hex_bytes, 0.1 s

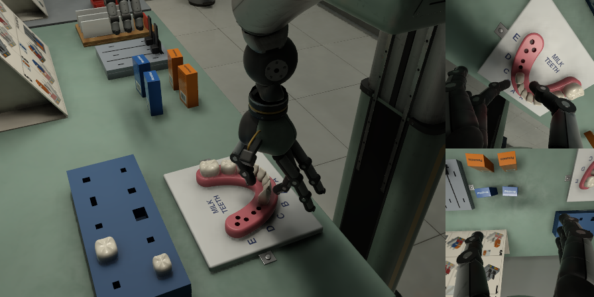R -212 328 876, 0 100 0, 43 0 -90, 126, tips 0 -75 145, 23 74 147, 0 74 147, -23 74 147. L 74 516 571, 3 100 0, -88 2 47, 32, tips 0 26 145, 23 -90 139, 0 -24 146, -23 -92 138. Base. Camera 599, 0 61 79, 100 0 0

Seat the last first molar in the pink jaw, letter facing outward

7FF7FC80180080080000080080080080080080080080080080080080085781A7587FD800775BAA8008008008007E47EC800800800800800800800800800
